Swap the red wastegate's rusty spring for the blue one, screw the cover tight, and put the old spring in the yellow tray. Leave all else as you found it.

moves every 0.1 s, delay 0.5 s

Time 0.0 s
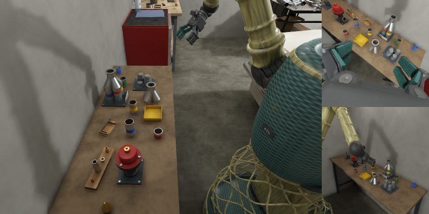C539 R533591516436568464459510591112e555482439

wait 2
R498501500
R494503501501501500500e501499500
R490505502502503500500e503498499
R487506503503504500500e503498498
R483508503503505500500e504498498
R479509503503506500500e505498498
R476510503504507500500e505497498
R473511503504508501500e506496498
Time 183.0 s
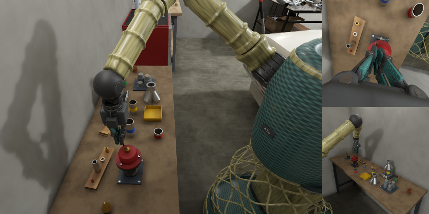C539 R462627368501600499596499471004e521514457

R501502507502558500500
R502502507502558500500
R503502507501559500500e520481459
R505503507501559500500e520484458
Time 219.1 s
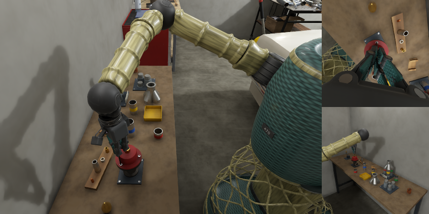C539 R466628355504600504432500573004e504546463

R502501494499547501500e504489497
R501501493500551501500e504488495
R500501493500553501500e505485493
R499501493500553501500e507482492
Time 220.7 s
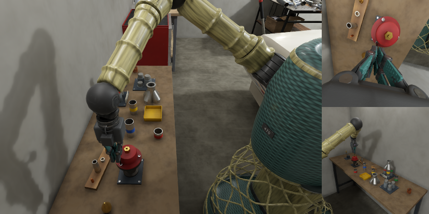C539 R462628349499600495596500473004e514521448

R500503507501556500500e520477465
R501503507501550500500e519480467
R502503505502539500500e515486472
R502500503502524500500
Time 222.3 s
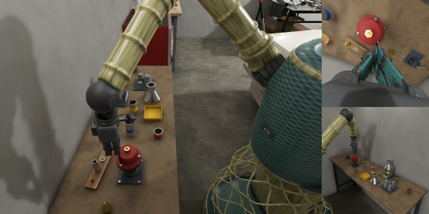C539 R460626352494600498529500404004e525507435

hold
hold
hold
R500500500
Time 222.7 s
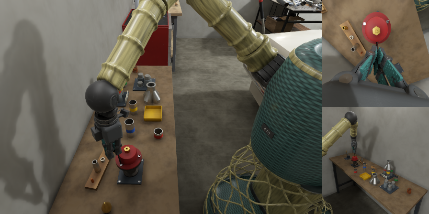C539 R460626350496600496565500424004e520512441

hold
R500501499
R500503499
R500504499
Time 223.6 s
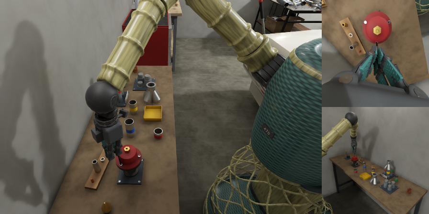C539 R460627350496600496567500426004e520513441

R499501502501524500500
R499502503501535501500e511485481
R499502504501544501500
R499502506500548500500
R499502506500548499500e517483470
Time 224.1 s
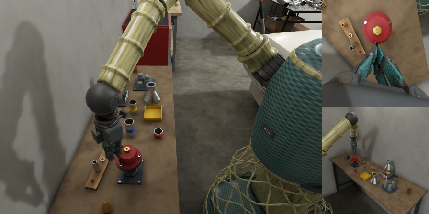C539 R460628350496600496565499424004e520512440

R500502505501540499500e513488474
R500502503501530500500e510491479
R500502502500517500500
R500502501500508500500
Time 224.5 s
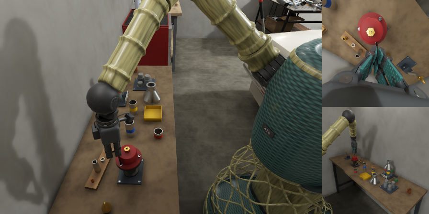C539 R460628352494600499516500401004e526505431

hold
hold
R500502501500514500500
R501502502500523500500
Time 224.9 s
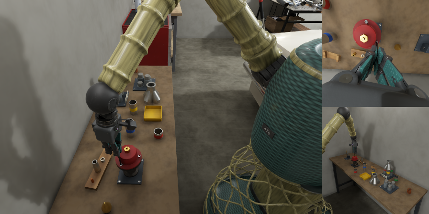C539 R460628353495600502467500406004e530501423

R501502502500518500500
R500502501
hold
hold
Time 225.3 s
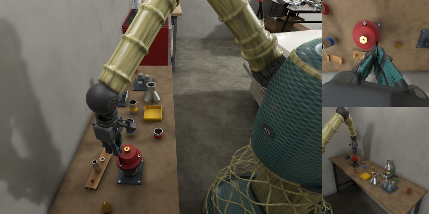C539 R460628354495600502463500407004e531500421

R500502501500515500500e504498493
R501502502500525501500
R501502501500519501500
hold
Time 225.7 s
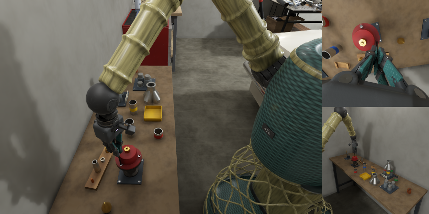C539 R460628354496600503447500415005e533499418

hold
hold
R499501500499497500500
R499500499499491500500
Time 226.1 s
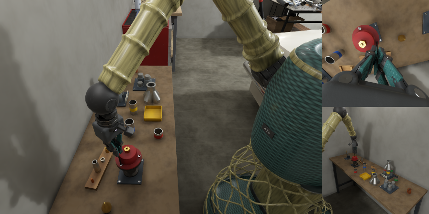C539 R461627355496600504432500426005e535498415

R499497500499493500500
R500494499500495500500
R501494497501487500500
R504496494500476500500e493504516
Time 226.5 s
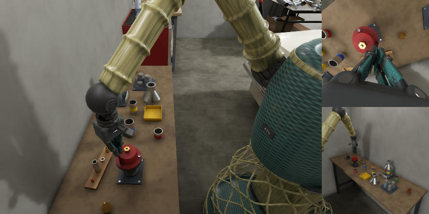C539 R461627355496600504432501427005e535498415

R507498491500461500500e487509527
R509498490500450500500
R512498490499445499500
R515498490499444499500e482518536
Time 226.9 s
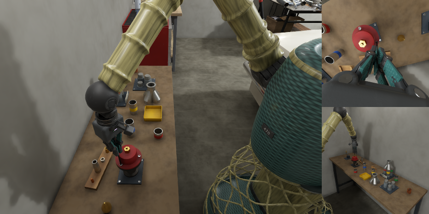C539 R460626354496600503441500419004e534498418

R516499493499444500500e482520535
R516499496500444500500e483521534
R518499499500444499500e484522533
R519499502500444499500e485523532
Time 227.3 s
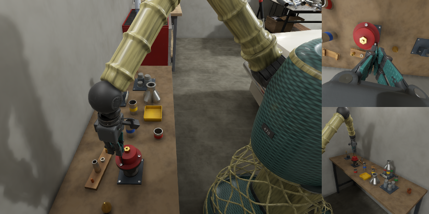C539 R463625350494600500500500400004e528502430

R518500505500444499500e487524531
R516500507500444499500e487526531
R515500510500444499500e488526530
R514500513500444499500e490524528
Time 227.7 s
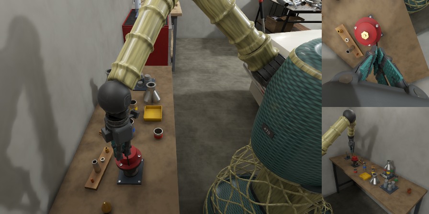C539 R470625348496600497567500426004e523509441

R512501514500445499500e492524526
R508501515500447500500e493523524
R506501515500452500500e494521520
R503501513500458499500e496517516
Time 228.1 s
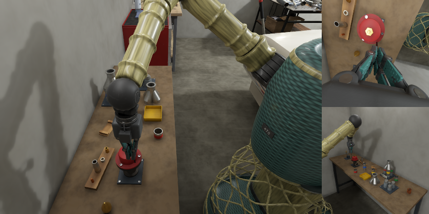C539 R478624350500600495599500512004e516522458

R502501509500470499500e497512510
R501500505500482500500e498507506
R501500502500491500500
hold
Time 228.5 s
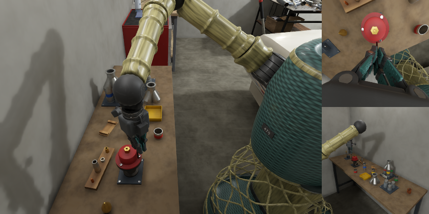C539 R482625357504600497560500580004e513532469

hold
R500500500
R501502500
R501504500
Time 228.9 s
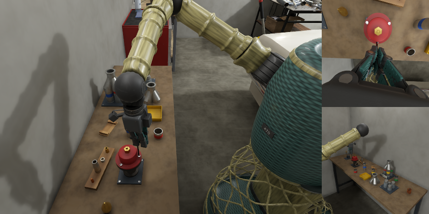C539 R483625361505600498524500597004e512535472

R500505500
R500503500
hold
hold
R500500498501513500500
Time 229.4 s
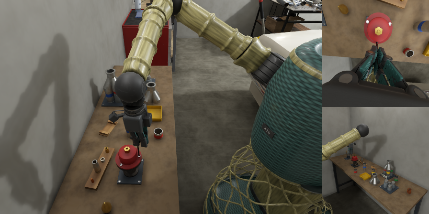C539 R483626361505600498523500597004e512536472

R499501496501527500500
R498501495501540501500e505486492
R497501495501548502500e507483490
R495501496500551501500e509479489
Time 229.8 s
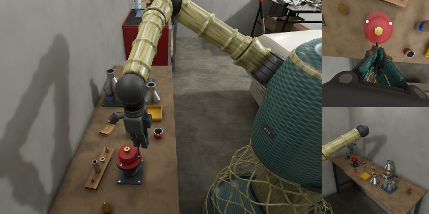C539 R483627361506600498523500597004e512536472

R494501497501554501500e511476486
R494501498501554501500e512475483
R494501500501555501500e513473482
R494501501501556501500e514472479
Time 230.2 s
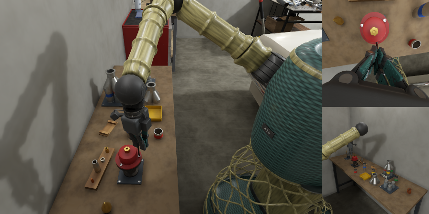C539 R483627359504600497564500577004e514530469

R494501503502556500500e515471476
R495501504502557500500e517471473
R495501505502557500500e519471471
R497501506502557500500e521471468
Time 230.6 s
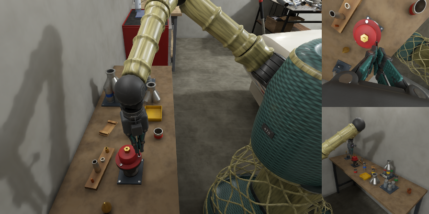C539 R480627358501600495600500507004e519520463

R498502507501557500500e522471465
R500502508501557500500e523472463
R501502508502557500500e523475460
R503502507502558500500e524477457
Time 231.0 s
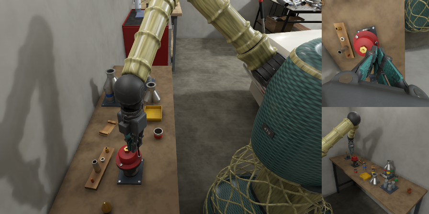C539 R477627359497600496571499429004e526508453

R504502506502557500500
R505502506502557500500
R506502505502557500500e525485453
R507502504502557500500e525488453
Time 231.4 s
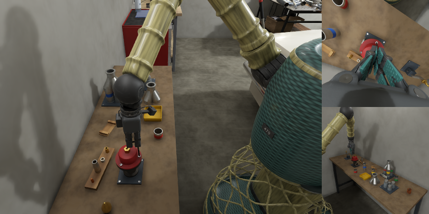C539 R476627362495600499492498400004e536496438

R508502503502557500500e525491451
R507502501503550500500e522495456
R506502500503538500500e516498465
R503499501502523499500e511499476
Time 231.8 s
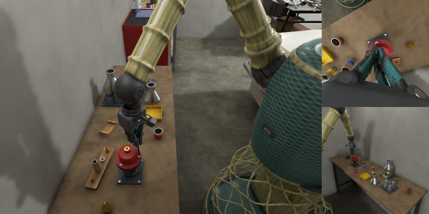C539 R478627364497600502419499441004e546488421

R502495501502509499500
R500494501502495499500
R499496501502481500500
R497499499501466500500e487502525
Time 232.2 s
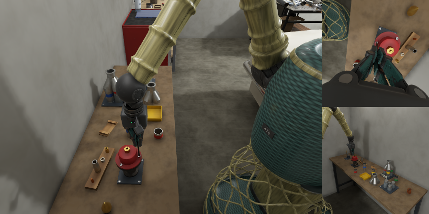C539 R480627365500600503401499515004e555485405

R495500498500453499500
R493500499499446499500
R494500497499443499500e476510544
R496500495499443500500e475513545
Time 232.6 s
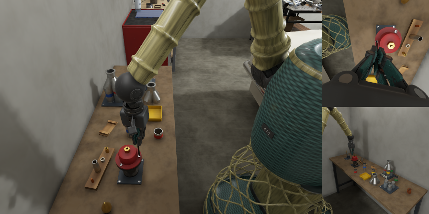C539 R481625365501600505402500522004e556485404

R496500494499444500500e475516543
R497500494499444499500e474519542
R498500494500444499500e474522541
R499500493500444500500e475525540
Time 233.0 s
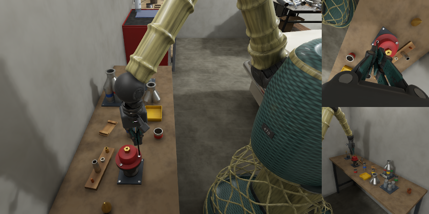C539 R478625365497600505412500452004e547488421

R501500492499444500500e477527537
R503499493499444500500e478528534
R504499494500443500500e478530532
R505500495500444500500e479530528
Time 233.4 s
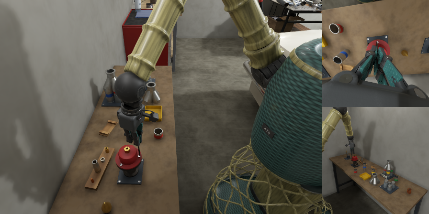C539 R477625363495600501478500402004e536495439

R505501496500444499500e481530525
R506500497500444499500e482530522
R507500498500445499500e484529520
R507500499499446500500e486527517
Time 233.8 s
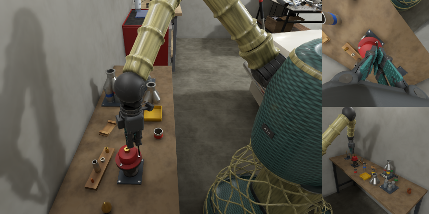C539 R477625360495600497559500419004e526507454

R506500501499446500500e488525515
R506500502500447500500e489523513
R506500503500447499500e490523511
R505500504500446499500e491522509
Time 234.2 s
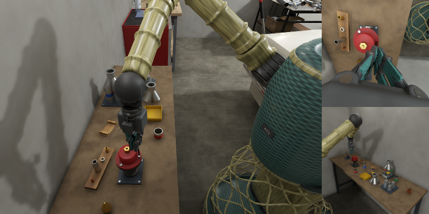C539 R479625358500600495600500490004e519520464

R503500505500446500500e492520509
R502500506500448500500e493518507
R501500505500454500500e494515505
R500500504500462500500e495512504
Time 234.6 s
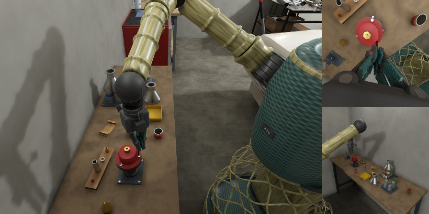C539 R482625359503600496576500565004e514530470

R500500502500473500500e497508502
R501500501500485500500
R501499500500494500500
R500499500
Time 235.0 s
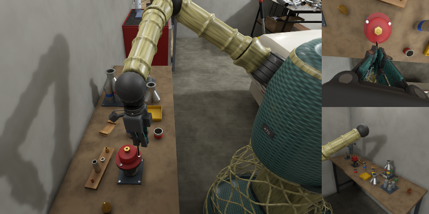C539 R483625362506600499507500600004e511538474

hold
R500500500501500500500
hold
hold
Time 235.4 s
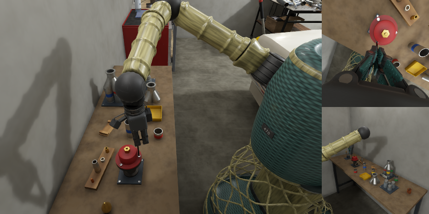C539 R483625363505600501473500596004e510540474

R500501500
R500503500500500499500
R500504499
R500505499
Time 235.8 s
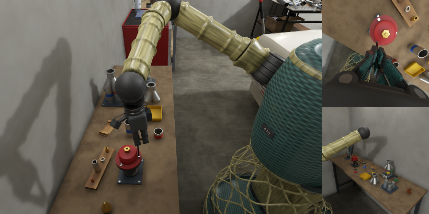C539 R483625363506600502472500596004e510540474

hold
R500502500
hold
hold
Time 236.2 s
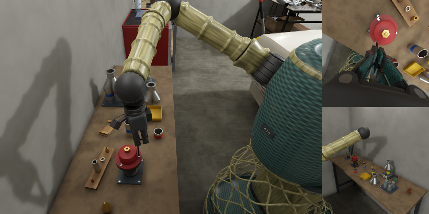C539 R483626363506600502472500596004e510541474

R500500498500513501500e501497500
R501500496500527501500
R500501495500539501500e504489496
R499501494500547502500e505486495
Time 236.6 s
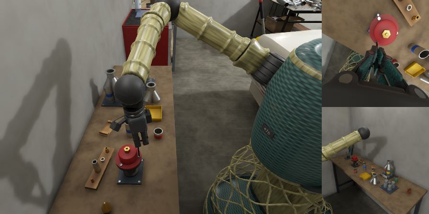C539 R483627363507600502472500596004e510541474

R498501494500552502500e507482493
R497501494500554501500e508480491
R495501495500554501500e509479490
R495501496500554501500e510477489
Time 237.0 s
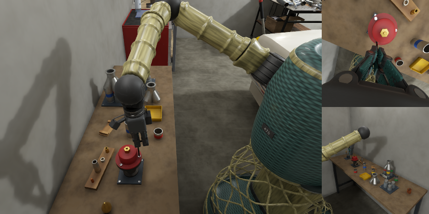C539 R483627362507600500499500600004e511538473

R494501498501554501500e510476487
R494501499501554501500e511475484
R494501500501554500500e513474482
R494502501501554500500e514472478
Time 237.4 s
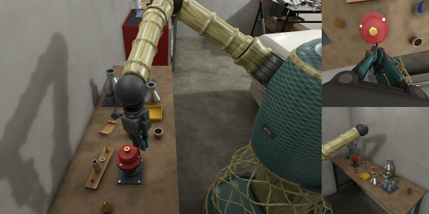C539 R482627359504600496570500571004e514530469

R494502502501554500500e515471476
R495502504502556500500e517471473
R496502505502557500500e519471470
R497502506501557500500e520471468
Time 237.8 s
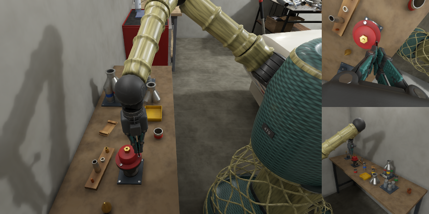C539 R480627358500600494600500498004e519520463

R498502507501557500500e521471465
R500502507502557500500e522473462
R501502507502556500500
R503502507501557500500
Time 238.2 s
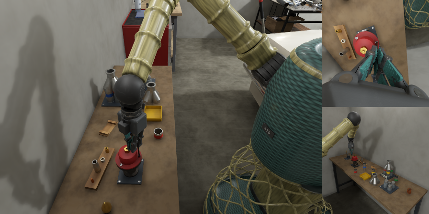C539 R477627359496600495566499425004e526508453

R504502507501557500500e524480456
R505502506502557500500e524483455
R505502504502552500500e522487457
R505502503502541500500e518491464
